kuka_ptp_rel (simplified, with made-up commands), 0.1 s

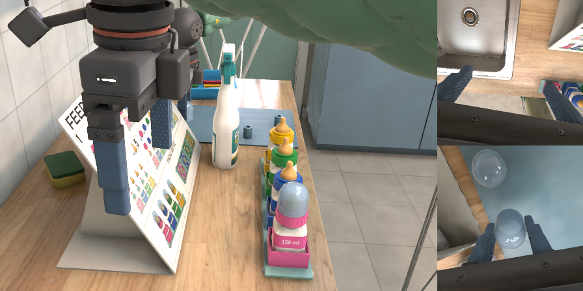R joints 70 36 -89 97 -108 81 -122, 770 -107 975, 0 0 -100, 9 -100 0, 44. L joints 69 81 -68 116 87 -92 34, 633 526 1207, 0 0 -100, 0 -100 0, 110. Torso joints 887. Base. Camera 492 874 1430, 17 -86 -48, -98 -20 2

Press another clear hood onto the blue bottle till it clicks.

R: PTP_REL {A1 1.08, A2 0.92, A3 0.66, A4 1.80, A5 1.03, A6 1.34, A7 0.57}
R: GRIP(36.8)
